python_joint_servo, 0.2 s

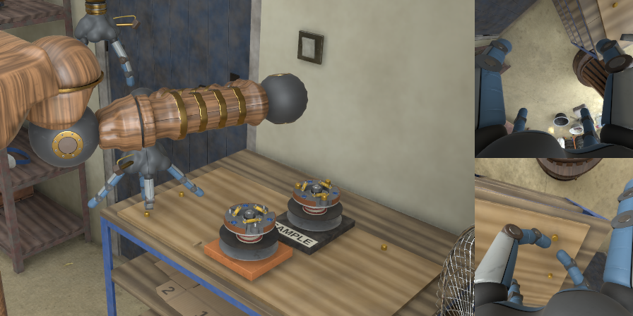R joints 41 93 -106 131 82 -76 46, 485 -107 52, -1 0 -100, 71 71 -1, 22, tips 0 -21 163, 143 0 160, 0 21 163, -144 0 159. L joints 45 101 -79 102 -77 98 -30, 665 188 312, 0 0 -100, 0 -100 0, 195, tips 0 110 179, 110 0 179, 0 -110 179, -110 0 179. Torso joints 296. Camera -689 -1043 900, 79 44 -43, 50 -87 2
right.servo_j([0.718, 1.623, -1.856, 2.284, 1.424, -1.326, 0.795])
right.gripper.move(0.022)
right.move_thumb(0.000, -0.021, 0.163)
right.move_index(0.143, 0.000, 0.160)
right.move_middle(0.000, 0.021, 0.163)
right.move_ring(-0.144, 0.000, 0.159)
left.servo_j([0.779, 1.770, -1.376, 1.788, -1.336, 1.714, -0.525])
left.gripper.move(0.195)
left.move_thumb(0.000, 0.110, 0.179)
left.move_index(0.110, 0.000, 0.179)
left.move_middle(0.000, -0.110, 0.179)
left.move_ring(-0.110, 0.000, 0.179)
torso.move(0.296)

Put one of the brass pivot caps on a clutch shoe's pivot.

right.servo_j([0.709, 1.601, -1.878, 2.276, 1.388, -1.316, 0.803])
right.move_thumb(0.000, -0.021, 0.164)
right.move_index(0.146, 0.000, 0.157)
right.move_ring(-0.146, 0.000, 0.157)
